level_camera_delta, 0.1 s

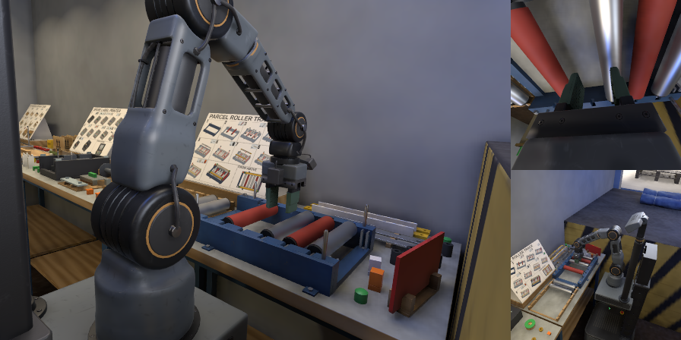R 76 200 700, 0 100 0, 80 0 -60, 44. Base. Camera 299, 1 17 99, 100 -6 0

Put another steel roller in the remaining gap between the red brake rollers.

R452492535500500500500 B500500500
